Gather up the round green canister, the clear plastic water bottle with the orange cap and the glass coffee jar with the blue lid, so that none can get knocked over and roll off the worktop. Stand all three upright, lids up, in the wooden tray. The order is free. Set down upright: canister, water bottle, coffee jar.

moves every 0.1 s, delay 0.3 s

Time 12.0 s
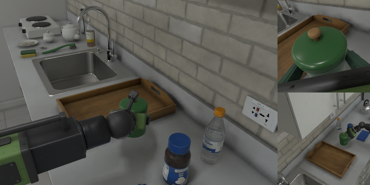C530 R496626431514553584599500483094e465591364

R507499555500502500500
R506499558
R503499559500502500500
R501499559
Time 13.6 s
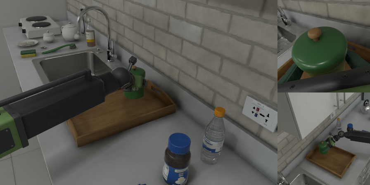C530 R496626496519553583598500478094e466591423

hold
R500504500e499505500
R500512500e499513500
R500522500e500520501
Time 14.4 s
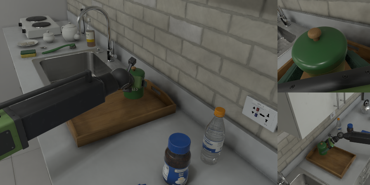C530 R496632498519553583598500478094e466596424

Re499514499
hold
hold
hold
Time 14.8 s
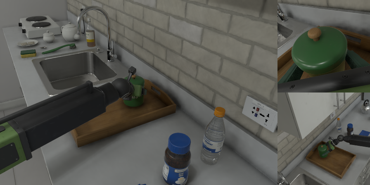C530 R496640498519553583598500478094e466605424

R500500500500500500516
hold
hold
hold
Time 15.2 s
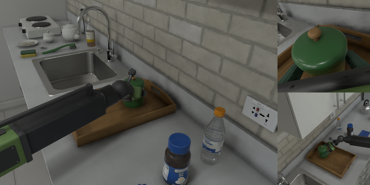C530 R496640498519553583598500478094e466605424

R500499497501500500500
R498496489502500500500
R496491478505500499500
R493486467507500498500
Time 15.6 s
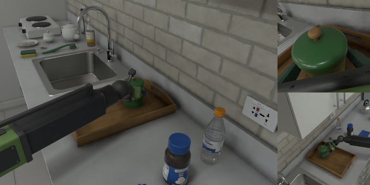C530 R496640498519553583598500478110e466605424

R491481458509500498500
R491476451511501497500
R495471451513503496500
R504467461514507495500
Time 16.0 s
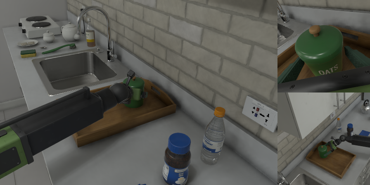C530 R494636488520547586598500478110e463605413

R516465472515511494500
R524465480515515493500
R529466482514517493500
R530467481513519494500
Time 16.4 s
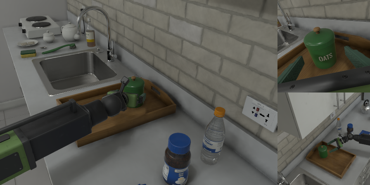C530 R493628474526534591596499473110e456605396

R530469479512520494500
R530472475512520495500
R530474472511520496500
R531477470510521497500
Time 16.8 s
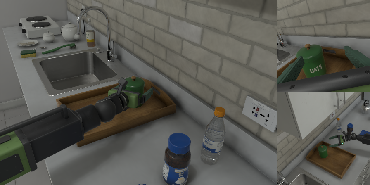C530 R502616468545517587589497454110e453605393

R532480470509522497500
R533482470508522498500
R534486470508522498500
R535490469507523500500
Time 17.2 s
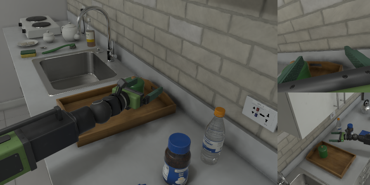C530 R514607457568503573573501432110e450605391

R535494469506523501500
R535497470505523502500
R534500470504523503500
R533503471503523504500
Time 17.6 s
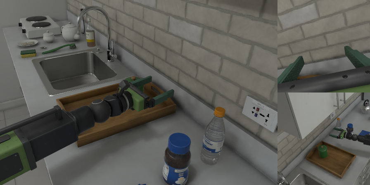C530 R526603446585497553553507416110e451606394

R531506471503523504500
R530510471502523505500
R527513472502523506500
R524516473501522507500
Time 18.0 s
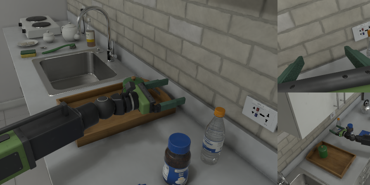C530 R536604437595498532532512406110e455605400

R521518475501522508500
R519520476500521509500
R516522478500521510500
R513524480499521511500
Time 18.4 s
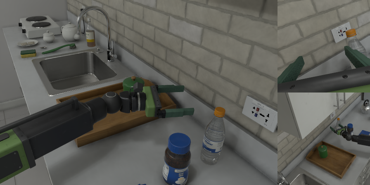C530 R546609426600505503502516401110e461605407

R509525483499521512500
R506526485498520512500
R503526487498520513500
R500526489498519514500
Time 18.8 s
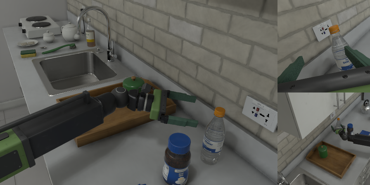C530 R551615420597515481479514403110e469605416

R498525492498518514500
R496522495498515512500
R496517497499512510500
hold
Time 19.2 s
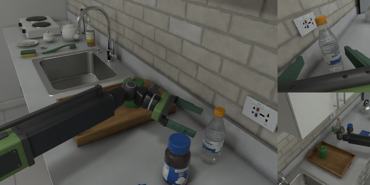C530 R552625415585529457454506412110e476605427

hold
R500501499500501501500
R500500500
hold
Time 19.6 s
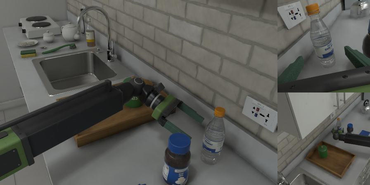C530 R551629415578536448444501417110e481605432

R500500500500500501471
R507500496
R517499490500500500500
R528498484
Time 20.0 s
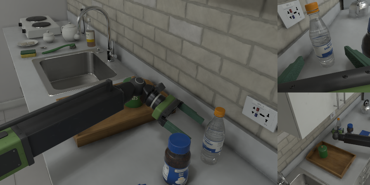C530 R550629415577536448444500417102e481605432

R534498479
R534499479
R530499480
R523499485
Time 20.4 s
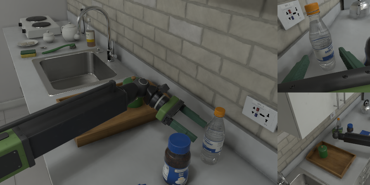C530 R556629411577536448444500417081e488605428

R517499488
R510499493
R505499496
hold
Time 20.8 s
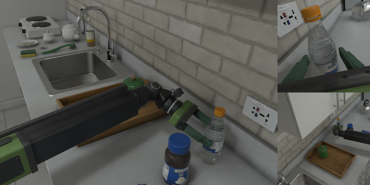C530 R566629405577535448444500417081e496605423

hold
R501499500500500500497
hold
R500500500500500501497
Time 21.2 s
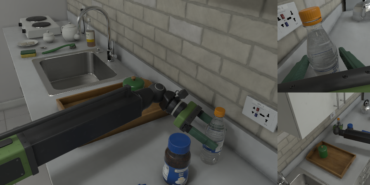C530 R568629403578535448444500417081e497605423

R500500499
R500500499500500500497
R500499500500500500500
R500500500500500500497
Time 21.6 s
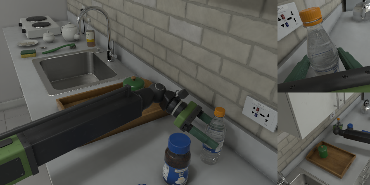C530 R568629403577536448444500417075e497605423

hold
R500500500500500500497
hold
R500500500500500500497
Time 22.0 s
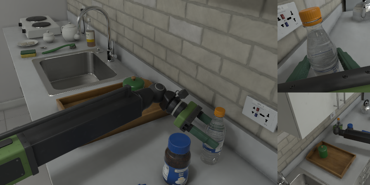C530 R568629403577535448444500417069e497605423

hold
R500500500500500500497
hold
R500500500500500500497
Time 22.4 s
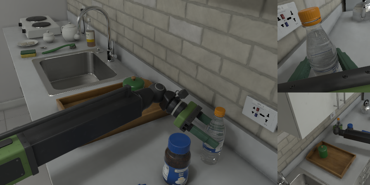C530 R568629403577535448444500417063e497605423

hold
hold
R500499500500500500497
R500493500e501493500
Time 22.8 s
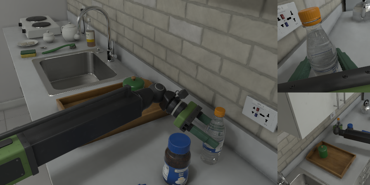C530 R568629403578535448444500417063e497605422

R501484500e501484500
R500474500e500476501
R499466500e499473501
R499465500e498472501
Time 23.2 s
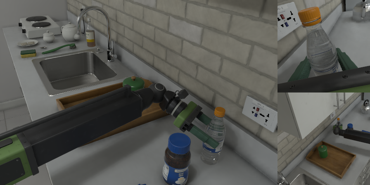C530 R568628403577535448444500417062e497604422

R499466500e499472501
R500472500e501472500
R500482500e501479499
hold
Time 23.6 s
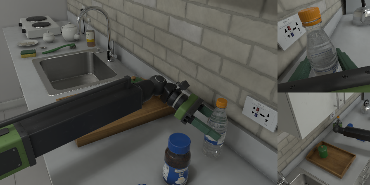C530 R568617403578534447444500417062e497594423

hold
hold
hold
R492499509500496500500
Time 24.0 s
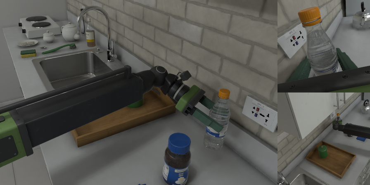C530 R568612403577536448444500417062e497589423

R484499521500492500500
R471499536500486500500
R462499546500482500500
R455499552500479500500
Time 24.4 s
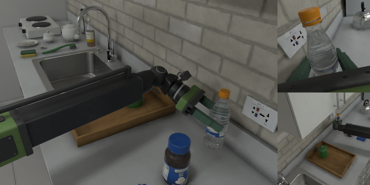C530 R567613405579536449446500416062e494589423

R452499553500478500500
R449499552500478500500
R447499551500478500500
R446499549500478500500
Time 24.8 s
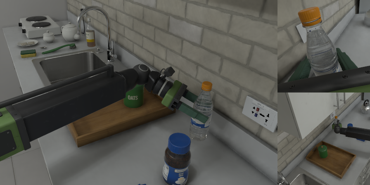C530 R553613423589535470468500405063e475589425

R444499547500479500500
R442499545500479500500
R440499543500479500500
R439499540500479500500
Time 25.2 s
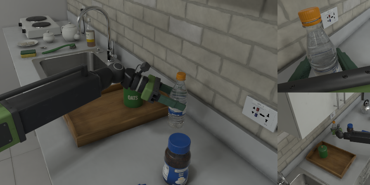C530 R537612438593535491490500400063e455589425

R437500538500479500500
R436500535500480501500
R436500533500480500500
R440499528500482500500
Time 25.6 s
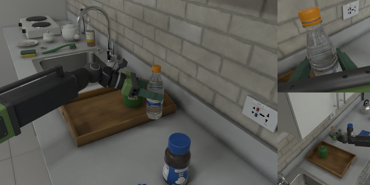C530 R514612454592535517518500402063e437589423

R447499523500484500500
R458499517500487500500
R468500512500490501500
R481500507
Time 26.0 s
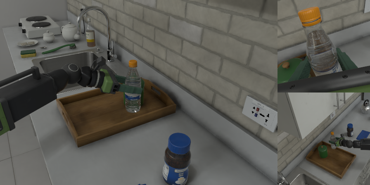C530 R495612464587535534536500407063e422589419

hold
R498499501500499500500
hold
hold
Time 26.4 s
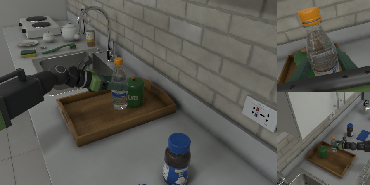C530 R485613468583536543546500411062e417589417

hold
R499502500
R499508500e500509500
R500517500e500517500
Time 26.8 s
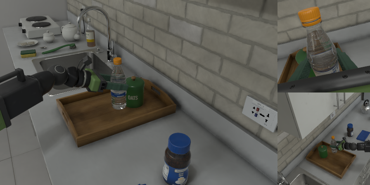C530 R485612468583535544547500412062e417589417

R500526499e501524500
R500531499e501527500
R500531499e500528500
R500525500e499528500
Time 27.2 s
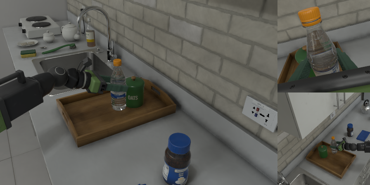C530 R485617468583536544547500412062e417593417

R500516500e499519500
hold
R499501499
hold
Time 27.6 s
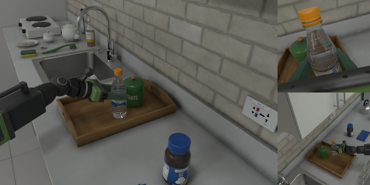C530 R485627468583536543547500412062e417602417

hold
R500500500500500500540
R500500500500500500540
R500501500500500500540
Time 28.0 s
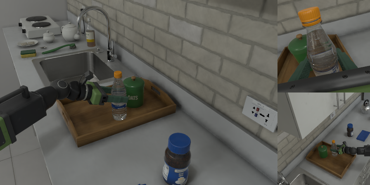C530 R485627468583536544547500412062e417603417

R500501500500500500526
hold
hold
R498499498
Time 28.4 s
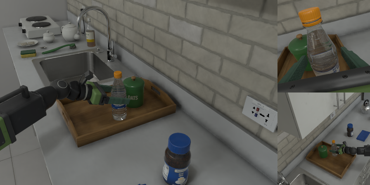C530 R485627468583536544547500412105e417603417

R490496494501500498500
R480492489502500497500
R468488483503500495500
R460485477503500494500
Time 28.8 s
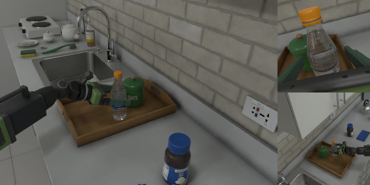C530 R484627468583536544547500412110e416603416

R456484470503501493500
R464486463503502494500
R490494454502507498500
R518503448501512502500
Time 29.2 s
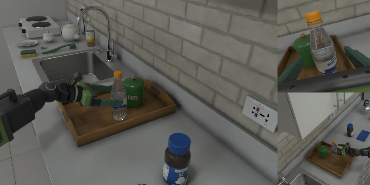C530 R473623462584530545547500412110e403603408

R537509444500516504500
R542512443499518505500
R543512442499518505500
R542513442499519506500
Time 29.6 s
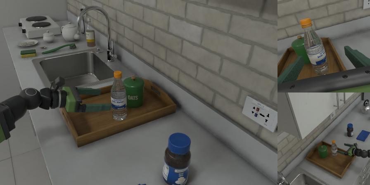C530 R471621446589527538539501408110e401603398

R542514442499519506500
R542514443499520506500
R543514443499520506500
R543515444499521507500
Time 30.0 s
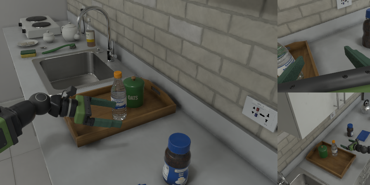C530 R485625426593533518519502402110e411603393

R543515444499521507500
R541515447499520507500
R536513453499518506500
R529510463499514505500
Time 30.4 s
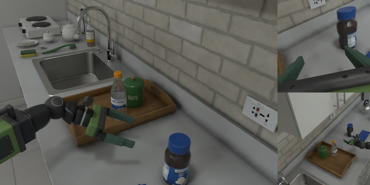C530 R502631404591541494492502400110e425603390

R517506478500509503500
hold
hold
hold
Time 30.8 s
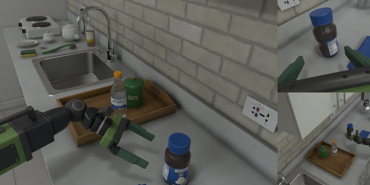C530 R512634391585547478475500403110e437603388

R513500497
R526499494
R539499491
R543499489499500500500
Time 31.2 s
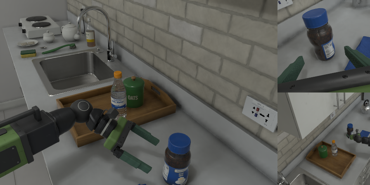C530 R512635390585547477474500404110e438603388

R541499489
R535500490
R527499493
R520499494
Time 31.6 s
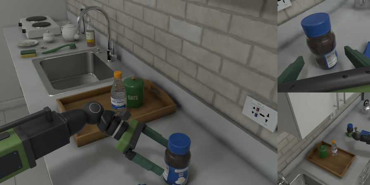C530 R527635387585547476473499404110e451603386

hold
R506500498
hold
hold
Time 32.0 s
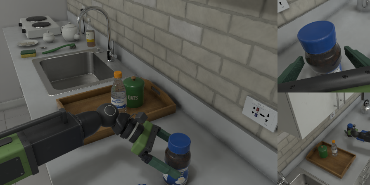C530 R534634384585547476473499404110e458603385

hold
R499499500500500499460
R500499500500500499460
R500500500500500500460
